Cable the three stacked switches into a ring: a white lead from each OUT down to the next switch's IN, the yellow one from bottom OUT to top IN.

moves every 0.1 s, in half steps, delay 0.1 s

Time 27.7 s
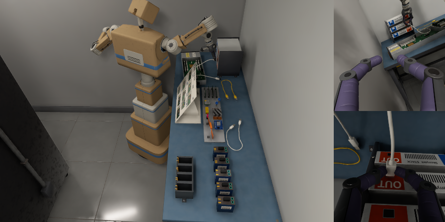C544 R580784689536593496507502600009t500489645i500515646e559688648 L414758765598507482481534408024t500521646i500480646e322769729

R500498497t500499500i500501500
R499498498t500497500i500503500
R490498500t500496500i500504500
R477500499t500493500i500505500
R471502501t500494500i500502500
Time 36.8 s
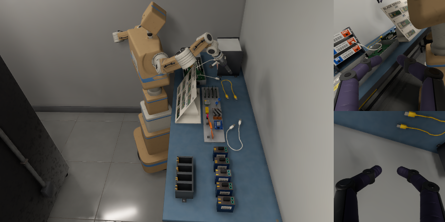C544 R583738572555583511480500598025t500479646i500521646e506681526 L456781724564507423426534442024t500521646i500480646e374750743

B491470415
B491470414
B492471417
B492471418
B492472422
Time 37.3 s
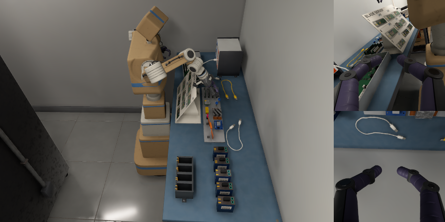C544 R553738517556583493512500599025t500479646i500521646e466681497 L480781701536507407412534468024t500521646i500480646e408750744

B492474426
B493475429
B493477434
B494478438
B495480444
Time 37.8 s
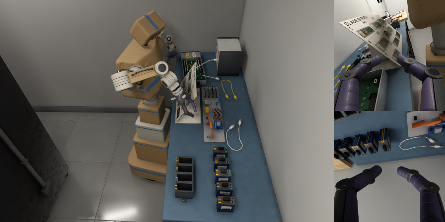C544 R515738479552583478538500592025t500479646i500521646e426681484 L494781676510507401406534493024t500521646i500480646e437750737

B495482450
B496484455
B497486461
B497489469
B497491475
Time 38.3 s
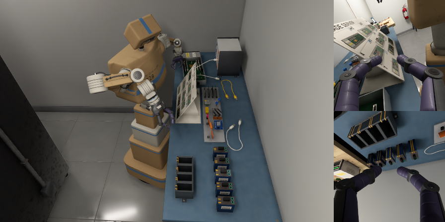C544 R484738460547583469554500584025t500479646i500521646e398681481 L500781657492507401407534510024t500521646i500480646e455750728

B499494482
B500496489
hold
hold
hold
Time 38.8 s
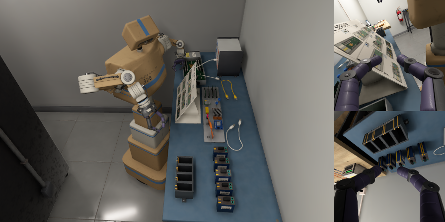C544 R474738455545583467559500581025t500479646i500521646e389681481 L501781651486507401407534516024t500521646i500480646e460750724

hold
hold
L500498500502500499500
L514496499505504494500
L530494498513508488500
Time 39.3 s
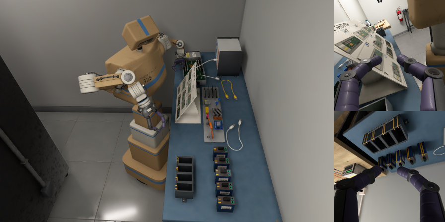C544 R474738456545583467559500581025t500479646i500521646e389681481 L501781651486507401407534516024t500521646i500480646e460750725

L549494496519510481500
L562492494525512477500
L575492495530516470500
L586490492535520467500
L592488490538520464500
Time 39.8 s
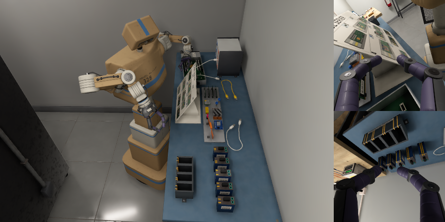C544 R474738456545583467559500581025t500479646i500521646e389681481 L515780650479529407418546533024t500521646i500480646e476748727

L591488488537518463500
L589490490537520463500
L587490491536520464500
L586488492537520463500
L582488494537518463500
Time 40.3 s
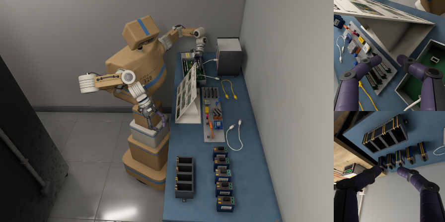C544 R474738456545583466559500581025t500479646i500521646e389681481 L540779647478565427445553564024t500521646i500480646e506733724

L574486500537518463500
L563486508538516464500
L553486515542514462500e538448467
L543486518541512461500e523442473
L535486524541512461500e513446481
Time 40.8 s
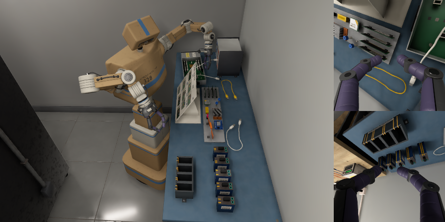C544 R474738456545583467559500581025t500479646i500521646e388681481 L560777649495590457474540588024t500521646i500480646e523719714

L530486528539510462500e509452481
L527486527537510463500e506450481
L524486527535510467500e505450479
L519488523529508472500e501456482
L514492519523506478500e501462484
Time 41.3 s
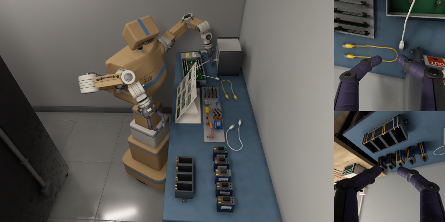C544 R474738456545583467559500581025t500479646i500521646e388681481 L570774656525596489493513599024t500521646i500480646e525706709

L511494515517504483500e501468484
L505494511512504489500e501476487
L502496506505502494500
hold
L497498500500500500500
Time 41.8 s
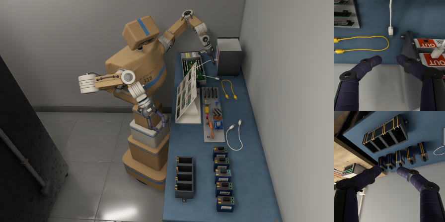C544 R474738456545583467559500581025t500479646i500521646e388681481 L573773660538592501498500600024t500521646i500480646e525699706

hold
hold
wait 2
L497498502
hold
L496498501
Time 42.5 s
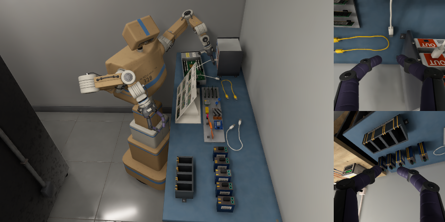C544 R474738456545583467559500581025t500479646i500521646e388681481 L573773660538592501498500600024t500521646i500480646e525699706

hold
hold
hold
L501512502
L505530504e504494492
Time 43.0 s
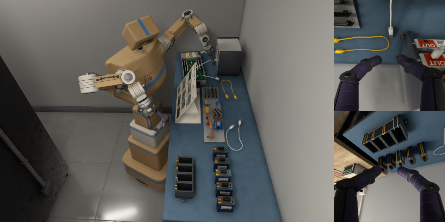C544 R474738456545583467559500581025t500479646i500521646e388681481 L573773660538592501498500600024t500521646i500480646e525699706

L511548505e508490487
L515558507502498499500e515500484
L516568508e522518486
L515570507
L515564507
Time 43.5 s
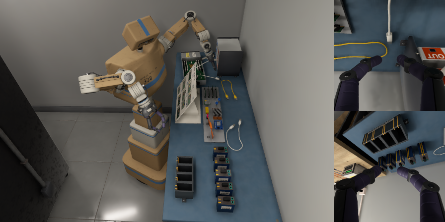C544 R474738456545583467559500581025t500479646i500521646e388681481 L577789661538592502497499600024t500521646i500480646e528700703

L512554506
L508538504
L504524502
L501510502
hold
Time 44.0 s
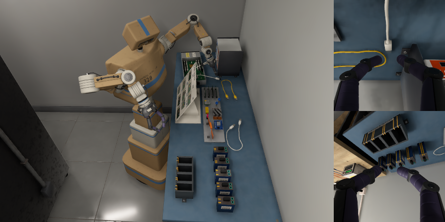C544 R474738456545583467559500581025t500479646i500521646e388681481 L580801662538592502497499600024t500521646i500480646e532705701

hold
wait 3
L499496498
hold
hold
hold
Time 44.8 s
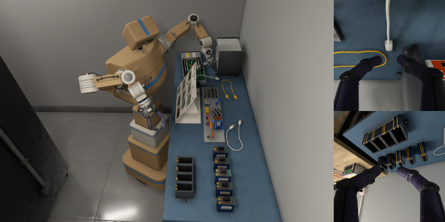C544 R474738456545583467559500581025t500479646i500521646e388681481 L580800661539592502497500600024t500521646i500480646e532705700

L503516500500498500500
L508536501
L511546502
L511544502499500498500
L507532500
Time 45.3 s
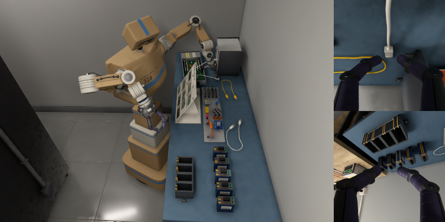C544 R474738456545583467559500581025t500479646i500521646e388681481 L582809661538592502496499600024t500521646i500480646e535707697

L504520499
hold
L498500501
hold
hold
L498500501t500496500i500505500
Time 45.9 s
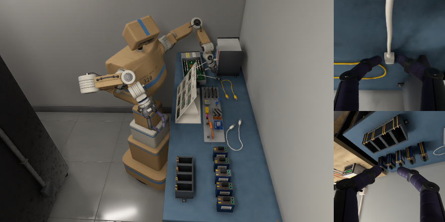C544 R474738456545583467559500581025t500479646i500521646e388681481 L583813661539592502496500600024t500521646i500480646e537710695

L498502501
Lt500496500i500505500
L497498500t500496500i500505500
Li500505500
Lt500501500i500501499
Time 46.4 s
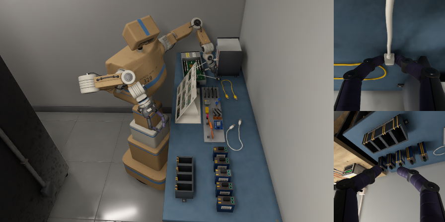C544 R474738456545583467559500581025t500479646i500521646e388681481 L583814661539592502496500600014t500516646i500485647e537710695

L498494501t500492497i500514494
L498490501t500482492i500526487
L494482502t500476488i500532481
L490474500
L487462502t500477488i500532481
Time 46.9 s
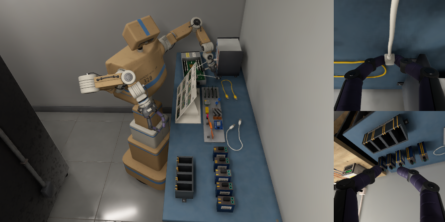C544 R474738456545583467559500581025t500479646i500521646e388681481 L583811661539592502496500600009t500514645i500488646e537709696

L484448502
L480436507500500503500
L475424510500500507500
L472412516500498510500
L470406520499498513500
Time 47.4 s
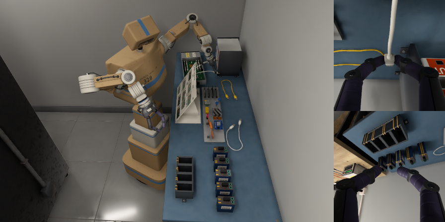C544 R474738456545583467559500581025t500479646i500521646e388681481 L578796663536593501497500600009t500514645i500488646e530705702

L468408521499498513500
L470414520501498512500e468450506
L476426518501500509500e467434492
L481438514501500509500e468434486
L484454512500498507500e477456489
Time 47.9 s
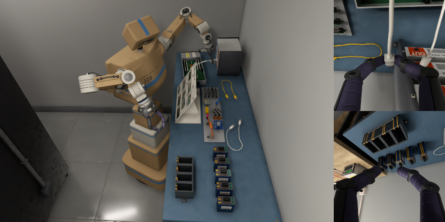C544 R474738456545583467559500581025t500479646i500521646e388681481 L571774668528596501496500600009t500514645i500488646e520694707

L489466508e486474495
L494480505500500503500
hold
hold
hold
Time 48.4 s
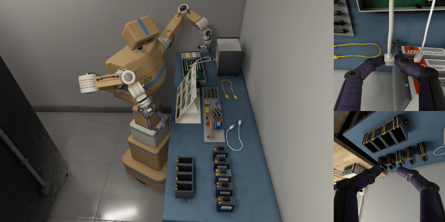C544 R474738456545583467559500581025t500479646i500521646e388681481 L569768669525597501495500600009t500514645i500488646e516688707

L497504520501500494500e488506511
L495510541500502490500e471514528
L495516561501502487500e461530546
L496522572501504484500e453542554
L496528582501504482500e436534552
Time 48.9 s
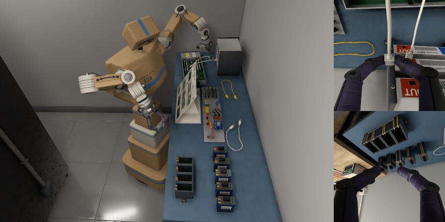C544 R474738456545583467559500581025t500479646i500521646e388681481 L569771678532595500496501600009t500514645i500488646e511692713

L494530591501506477500
L492530598502504476500
L490532599502504476500
L492532600501504477500
L494532601501504477500
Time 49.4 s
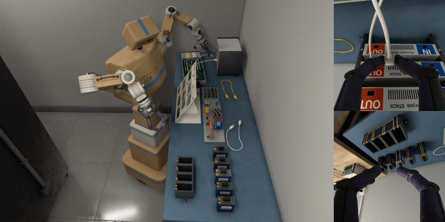C544 R474738456545583467559500581025t500479646i500521646e388681481 L570780703551586498501501600009t500514645i500488646e490697724

L498536598501504474500
L498542596503504473500
L503548575501504482500
L510552555500502490500
L517550527
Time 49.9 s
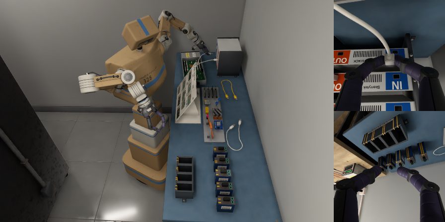C544 R474738456545583467559500581025t500479646i500521646e389681481 L571791726566575496506500600009t500514645i500488646e478706728

L519544509
L512530499
L504518499
hold
L499498498502500499500
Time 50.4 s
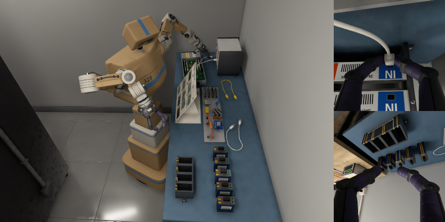C544 R474738456545583467559500581025t500479646i500521646e389681481 L575801728567574496505500600009t500514645i500488646e485712729

hold
hold
L497498500
hold
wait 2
L503498500499500496500
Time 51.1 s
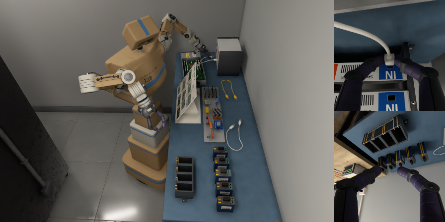C544 R474738456545583467559500581025t500479646i500521646e389681481 L575801728567574497505500600009t500514645i500488646e485712729

L507498502498502494500
L510498503499502496500
L510498500
L510496497
L509496499
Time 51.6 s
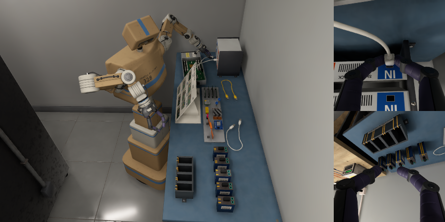C544 R474738456545583467559500581025t500479646i500521646e389681481 L578801728569572495506500600009t500514645i500488646e486714729

L509496499
L509496499
L504496499
hold
hold
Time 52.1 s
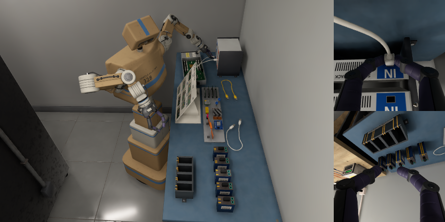C544 R474738456545583467559500581025t500479646i500521646e389681481 L580801728569572496506500600009t500514645i500488646e488714729

L506496501
L513496501
L516496498
L519498499
L519496499
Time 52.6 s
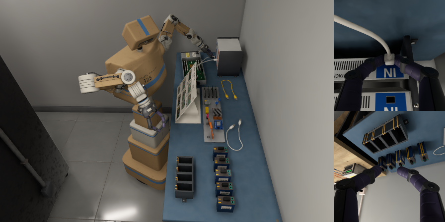C544 R474738456545583467559500581025t500479646i500521646e389681481 L582801728569573496506500600009t500514645i500488646e490715729

L519496499
hold
L514496499
hold
hold
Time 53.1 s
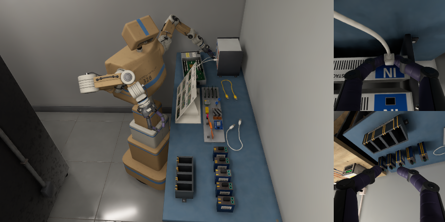C544 R474738456545583467559500581025t500479646i500521646e389681481 L584801728568573496506500600009t500513645i500487646e492716729

hold
L504496499
L499496498
L497498500
L497496500
L497496500
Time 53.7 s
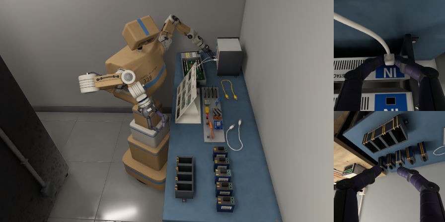C544 R474738456545583467559500581025t500479646i500521646e389681481 L584801728569572496506500600009t500513645i500487646e491715729

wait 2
Lt500488495i500517493
Lt500500499i500501500
L500496500t500502500i500498500
L497494500t500504500i500497500
L486482501i500497500
L470468500
L458456486500502500500i500497500e452478503
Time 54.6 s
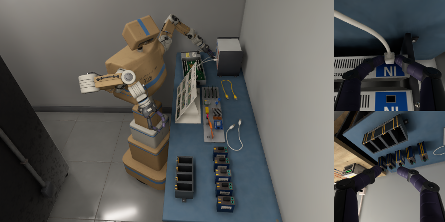C544 R474738456545583467559500581025t500479646i500521646e389681481 L583800728569572496506500600017t500518645i500484646e490714729

L454450467499506498500t500501501i500497500
L460448438494522495500t500502501
L468448412490536493500
L476448396490542493500i500499500
L478448392490542493500t500501500
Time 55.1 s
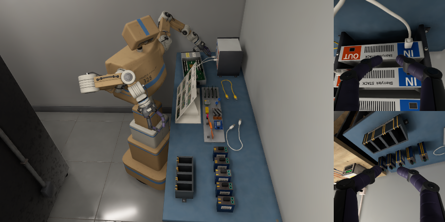C544 R474738456545583466559500581025t500479646i500521646e389681481 L573788715570570484520503598023t500520646i500480646e477708729

L479448394490540493500
L479446394490540493500
L478448392490540493500
L480450391489542491500
L490458388490542493500e524512505
